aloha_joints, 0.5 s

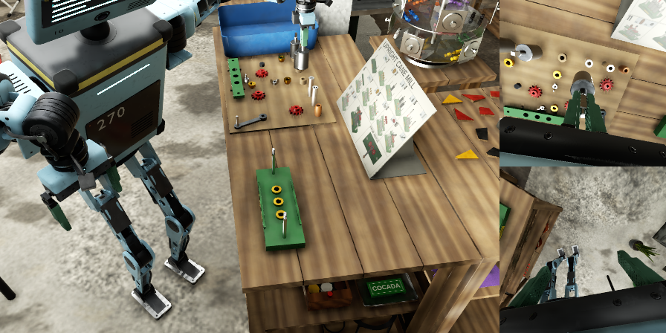R joints -1 136 33 110 132 -80 38, 408 -302 390, 0 0 -100, 0 -100 0, 110. L joints 103 109 -78 93 -88 96 29, 248 691 242, 0 1 -100, 71 -70 -1, 9. Torso joints 466. Base. Camera 999 -503 1012, -47 53 -71, 78 63 -4
[1.792, 1.902, -1.368, 1.618, -1.538, 1.669, 0.511, 0.09, -0.021, 2.371, 0.569, 1.921, 2.298, -1.398, 0.658, 1.00, 0.466, 0.000, 0.000, 0.000]

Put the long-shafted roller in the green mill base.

[1.833, 1.784, -1.319, 1.883, -1.498, 1.741, 0.888, 0.00, -0.018, 2.368, 0.568, 1.922, 2.297, -1.399, 0.657, 1.00, 0.465, 0.000, 0.000, 0.000]
